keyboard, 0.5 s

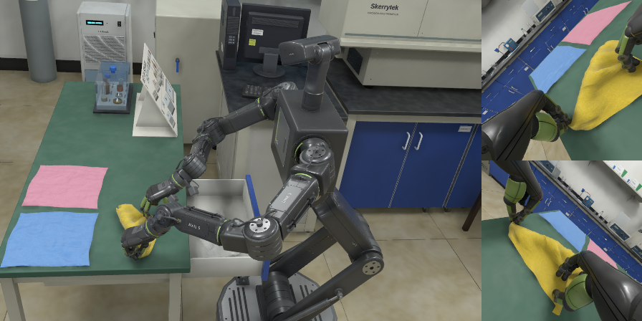R -190 1098 1296, -14 99 -5, -95 -14 -28, 24, tips 15 28 124, 24 66 125, 6 66 125, -10 40 66, -21 39 59. L -218 1093 1105, -1 100 0, 99 1 -16, 0, tips 14 -42 124, 26 -46 124, 7 -47 126, -10 -43 56, -22 -42 51. Base. Camera 1918, 5 55 84, 100 -9 0

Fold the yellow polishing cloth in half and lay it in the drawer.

R> d5 f4 w1
